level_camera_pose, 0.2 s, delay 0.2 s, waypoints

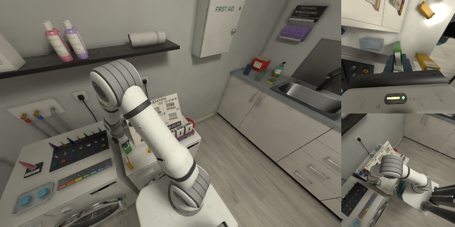R -305 684 385, 0 100 0, 74 0 -68, 22. Base. Camera 787, 0 71 70, 100 0 0
R424671346500600500574500432022 B500500500

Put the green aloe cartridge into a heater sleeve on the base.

R424667347500600500574500432000
